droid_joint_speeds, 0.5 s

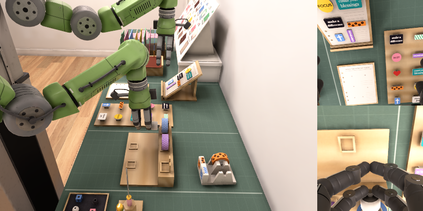R joints -48 -17 46 78 130 129 82, 354 78 874, 10 1 -100, -13 99 0, 0, tips 18 -6 146, 18 7 146, -18 9 147, -18 -10 147. L joints 27 -37 95 59 68 -157 131, 392 357 1015, 0 0 -100, 0 -100 0, 126, tips 18 74 147, 18 -74 147, -18 -74 147, -18 74 147. Torso joints 772. Base. Camera 480 -548 1386, -10 82 -56, 99 13 2

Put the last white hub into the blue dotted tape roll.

[-0.01, 0.01, 0.00, -0.01, 0.00, 0.00, 0.01, 1.00, 0.000, 0.000, 0.000, 0.000, 0.000, 0.000, 0.000, 0.000, 0.000, 0.000, 0.000, 0.000, 0.00, 0.00, 0.00, 0.00, 0.00, 0.00, 0.00, 0.00, 0.000, 0.000, 0.000, 0.000, 0.000, 0.000, 0.000, 0.000, 0.000, 0.000, 0.000, 0.000, 0.000, 0.000, 0.000, 0.000]
